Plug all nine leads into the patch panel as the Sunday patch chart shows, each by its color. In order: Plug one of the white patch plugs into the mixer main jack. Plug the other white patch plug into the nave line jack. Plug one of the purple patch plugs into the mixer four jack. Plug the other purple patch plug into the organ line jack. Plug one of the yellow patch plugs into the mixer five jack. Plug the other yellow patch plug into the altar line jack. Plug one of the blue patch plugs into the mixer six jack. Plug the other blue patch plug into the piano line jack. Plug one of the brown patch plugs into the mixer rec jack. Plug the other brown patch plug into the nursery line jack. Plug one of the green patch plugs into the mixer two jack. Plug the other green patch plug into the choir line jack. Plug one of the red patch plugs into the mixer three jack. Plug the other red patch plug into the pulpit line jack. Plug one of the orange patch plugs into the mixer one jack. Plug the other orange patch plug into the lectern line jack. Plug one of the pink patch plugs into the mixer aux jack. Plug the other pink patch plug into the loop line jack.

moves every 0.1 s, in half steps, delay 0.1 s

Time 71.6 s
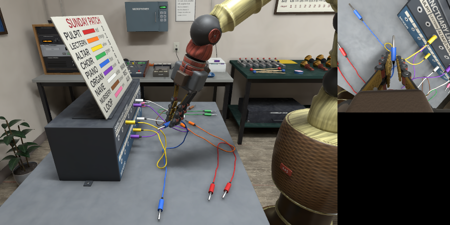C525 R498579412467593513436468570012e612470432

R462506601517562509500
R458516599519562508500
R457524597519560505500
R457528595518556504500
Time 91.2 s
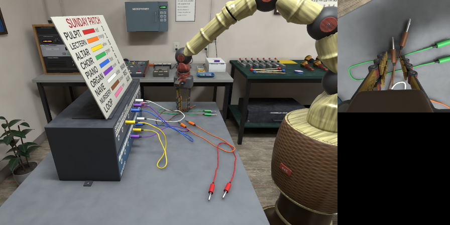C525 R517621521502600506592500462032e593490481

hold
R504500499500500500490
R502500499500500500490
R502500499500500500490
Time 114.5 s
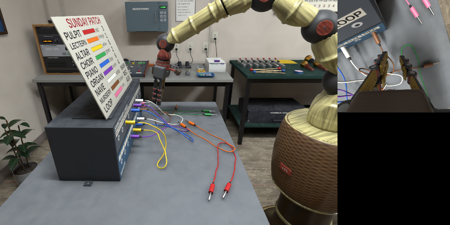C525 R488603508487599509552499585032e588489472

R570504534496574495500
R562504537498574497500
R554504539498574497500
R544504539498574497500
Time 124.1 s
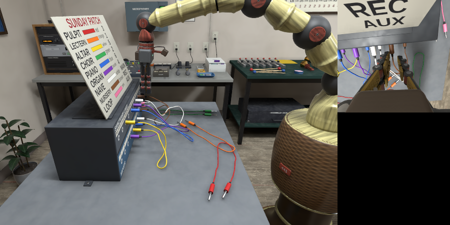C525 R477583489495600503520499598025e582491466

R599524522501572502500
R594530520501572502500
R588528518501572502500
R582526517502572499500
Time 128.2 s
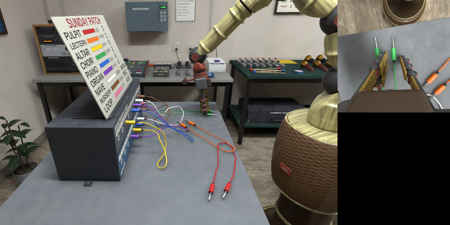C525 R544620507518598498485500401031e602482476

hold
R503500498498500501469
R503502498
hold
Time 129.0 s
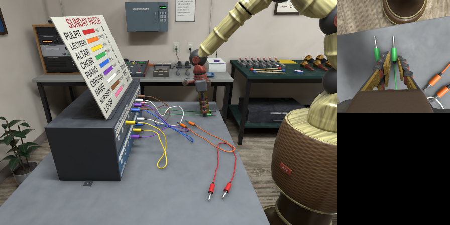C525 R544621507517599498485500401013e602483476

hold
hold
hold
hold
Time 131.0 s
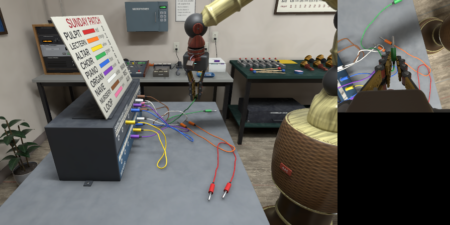C525 R523581463504598518598500481012e615467448

R447478420498426501500
R445486421498426501500
R443492420498426501500
R438498421497424502500
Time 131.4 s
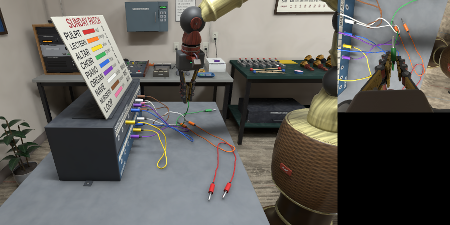C525 R512577445495598517594499535012e611469442

R435502421497424502500
R434508422498426501500
R432510423498426501500
R432510423497426502500
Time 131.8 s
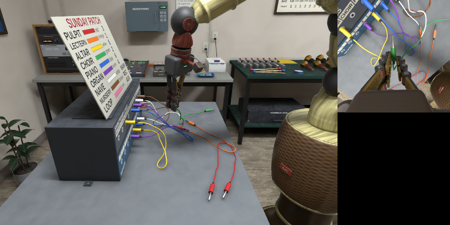C525 R498579428487598512562499579012e602474437

R434510425497426502500
R438526434498434501500
R444544445498444501500
R460566468497464502500
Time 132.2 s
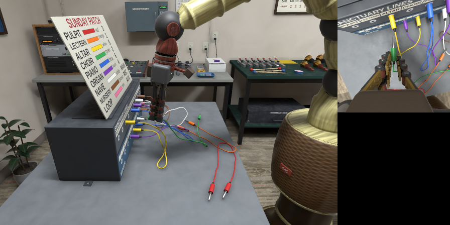C525 R484583412484599504516499599012e591483431

R476578489497484502500
R488584501
R491580505
R489570506
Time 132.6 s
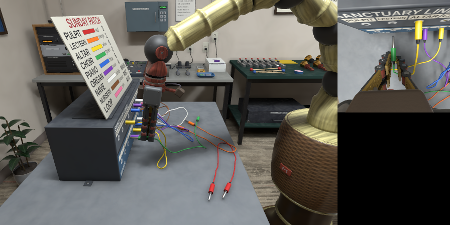C525 R478600409483599501504500600012e584491430

R487558505
R491530505
R498508504
hold
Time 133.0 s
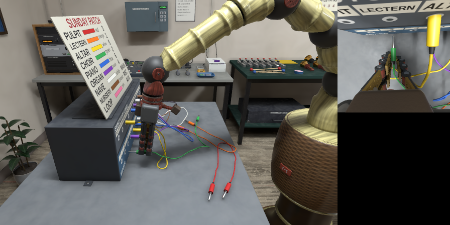C525 R476611409483599501504500600012e580495430

R504496502
hold
hold
hold
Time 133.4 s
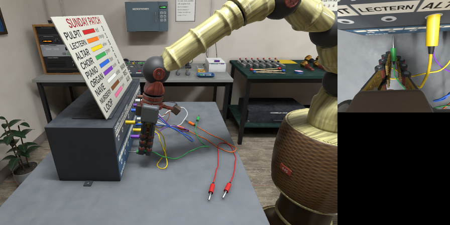C525 R476610409483599501504500600012e580495430

R500496503
hold
R501496502
hold
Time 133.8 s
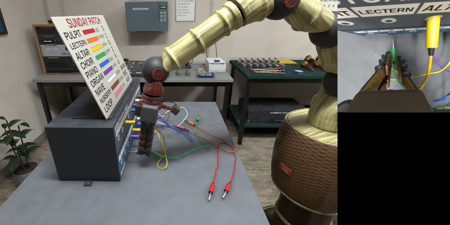C525 R476610409483599501504500600012e580496430

hold
R498496501501496502500
R494496499501494502500
R490496500501496502500
R486496501
R481496502
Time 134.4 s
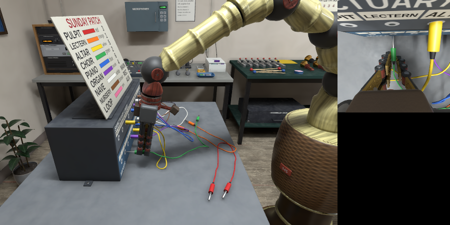C525 R474610409482598501501499600012e579497429

R476496501
R471498502
R468496502
R464496503
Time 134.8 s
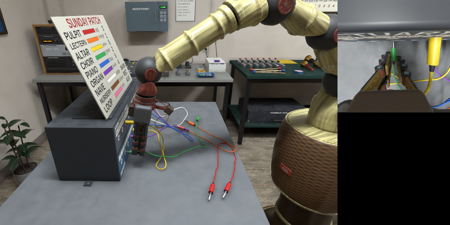C525 R469610409483599501501499600012e575502429

R458496502
R461496502
R473496501
R480498500
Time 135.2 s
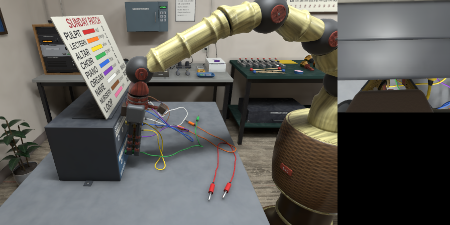C525 R466610409486599502501499600012e571506429

R488498501
R493498501
R498496501
hold
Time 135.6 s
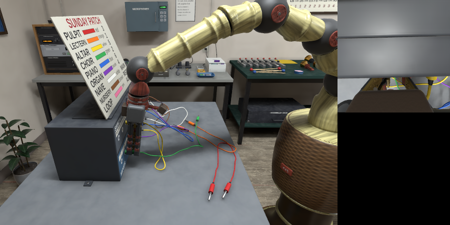C525 R466610409484599501502499600012e573504429

hold
R497496502500500503510
R497496502500500503506
hold
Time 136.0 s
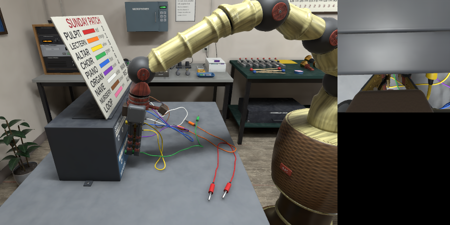C525 R466610409483599501502499600012e573504429

hold
hold
hold
R507490499
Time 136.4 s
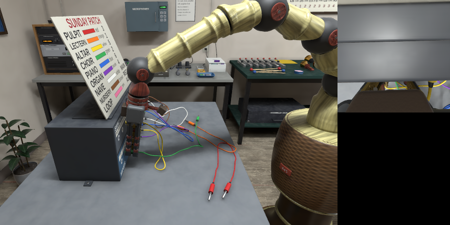C525 R465611409483598501502499600018e574503429

R514476499
R524462499
R548460500
R573468499
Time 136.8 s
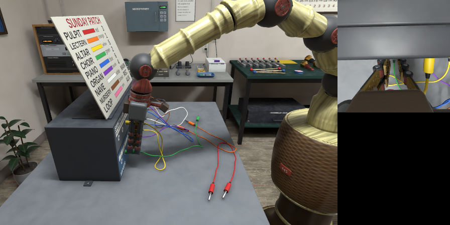C525 R468605409482598501501499600018e579496430

R584472497
R582466497500504500513
R572446497500518497500
R561424500499532496500
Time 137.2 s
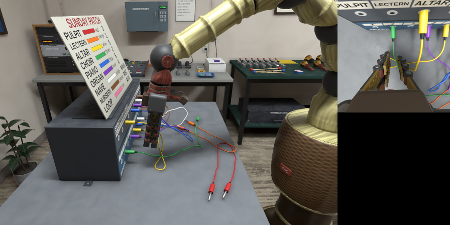C525 R485599409481598501504499600018e592484430

R554412516499548496500
R555418538499562496500
R556444565499568496500
R556476588498568494500
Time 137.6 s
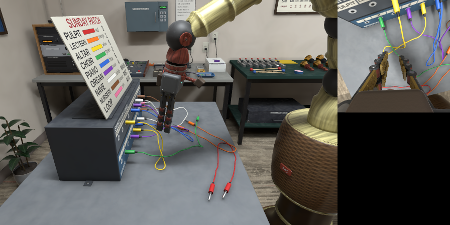C525 R497583413484598507540500592031e604474434

R552506599498564494500
R548520600499558496500
R548530600499552496500
R545532599499548498500
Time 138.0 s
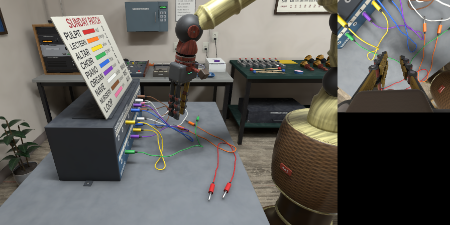C525 R507585433491599510575500566031e608471441

R544534598499548498500
R545536597499548498500
R545538597499548498500
R544534598499548498500
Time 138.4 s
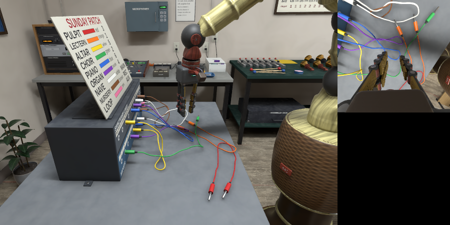C525 R516593454495599511593501536031e610471448

R545534597499548498500
R545536597500548500500
R545536597500548500500
R544534592500546500500
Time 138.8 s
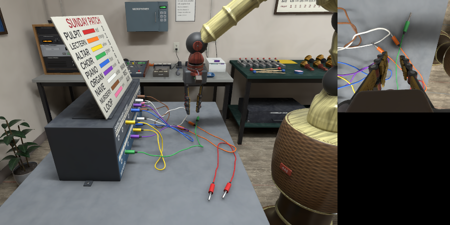C525 R525601475499600510600501501031e610472457

R538528577500538500500
R528520559500528500500
R516508530502516499500
hold
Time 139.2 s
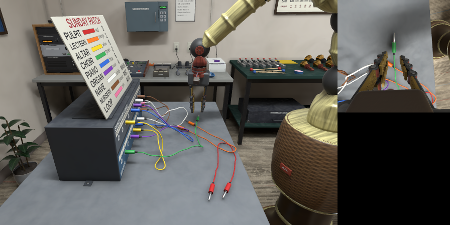C525 R532607490502600508597500476031e610474463

hold
R502496499
Re490492503
hold
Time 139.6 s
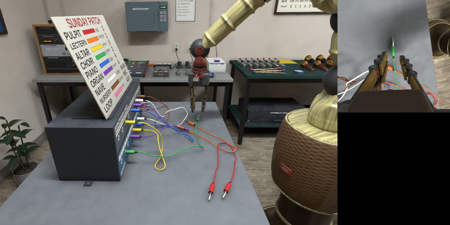C525 R532607491502600509597500475031e610473463

hold
R502518496
R502538496498502501500
R503550498
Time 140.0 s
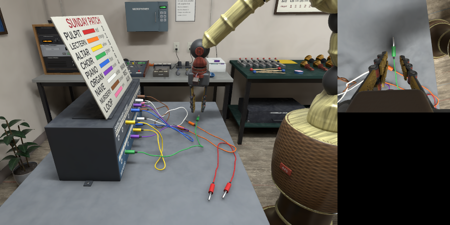C525 R532610491502600509597500475031e607475463

R502546499
R503538500
R504530499501500502500
R503514498
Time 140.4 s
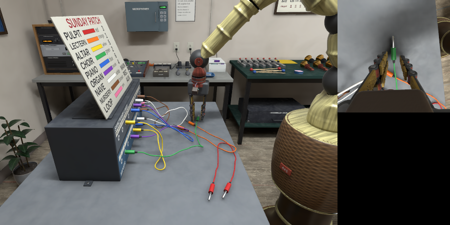C525 R532620491502600508597500474031e603479465

hold
hold
R502500499500500500469
hold
